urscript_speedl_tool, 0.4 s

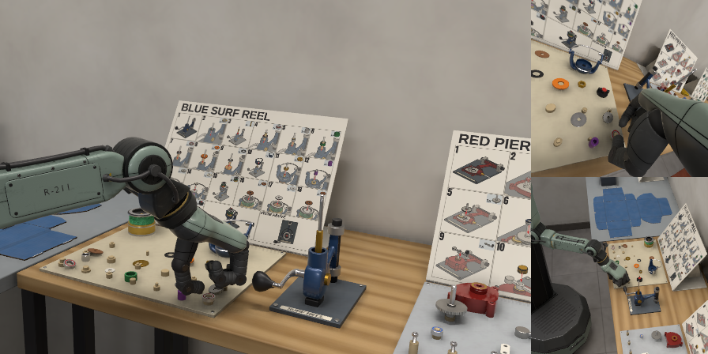R -70 419 863, -1 100 3, 86 -1 52, 8, tips 22 37 129, 24 76 131, 8 52 89, -13 49 79. Base. Camera 440, 1 25 97, 100 -5 0

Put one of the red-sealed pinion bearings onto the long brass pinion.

speedl(in_tool([0.000, 0.001, 0.028, 0.00, 0.00, 0.00]), a=5)
rq_move(237)
set_thumb([0.000, 0.000, 0.000])
set_index([0.000, 0.000, 0.000])
set_middle([0.000, 0.000, 0.000])
set_ring([0.000, 0.000, 0.000])
set_base([0.000, 0.000, 0.000])
